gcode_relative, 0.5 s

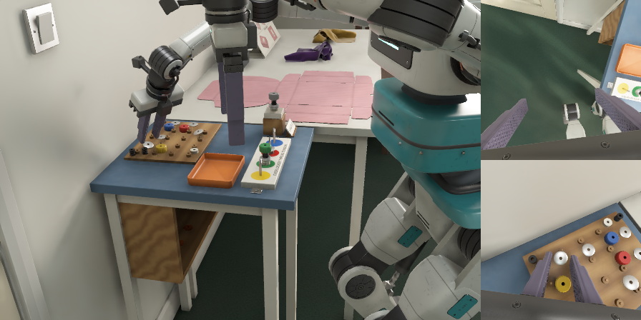R 668 -302 48, 28 -42 -86, -82 -57 1, 34. L 481 166 258, 0 0 -100, 0 -100 0, 128. Base. Camera 544 917 561, -9 -89 -45, -99 12 -4

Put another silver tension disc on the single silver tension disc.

T1 G91 G1 X4.9 Y-7.1 Z-12.0 A-3.4 B-1.7 C0.1 S34.2
